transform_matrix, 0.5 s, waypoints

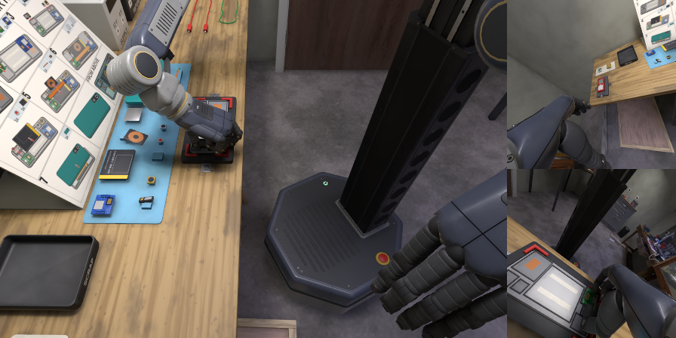R 400 -66 865, 1 0 -100, -89 45 -1, 15, tips 17 26 107, 17 66 108, 6 45 63, -10 43 56, -22 42 51. L 334 359 1116, 0 0 -100, -100 0 0, 96, tips 15 12 123, 21 -106 124, 4 -106 125, -13 -107 122, -28 -104 102. Base. Camera 536 389 1420, -26 -53 -81, -89 45 -1
right matrix: -0.447 -0.894 0.005 0.400 -0.894 0.447 -0.002 -0.066 0.000 -0.006 -1.000 0.865; gripper: 0.015; thumb: 0.017 0.026 0.107; index: 0.017 0.066 0.108; middle: 0.006 0.045 0.063; ring: -0.010 0.043 0.056; little: -0.022 0.042 0.051
left matrix: 0.001 -1.000 -0.003 0.334 -1.000 -0.001 -0.002 0.359 0.002 0.003 -1.000 1.116; gripper: 0.096; thumb: 0.015 0.012 0.123; index: 0.021 -0.106 0.124; middle: 0.004 -0.106 0.125; ring: -0.013 -0.107 0.122; little: -0.028 -0.104 0.102
base: 0.000 0.000 0.000

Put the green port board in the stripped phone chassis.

right gripper: 0.021; thumb: 0.016 0.021 0.107; index: 0.016 0.071 0.108; ring: -0.010 0.042 0.056; little: -0.021 0.041 0.051
left matrix: 0.001 -1.000 -0.002 0.334 -1.000 -0.001 -0.001 0.359 0.001 0.002 -1.000 1.116
base: 0.000 0.000 0.001
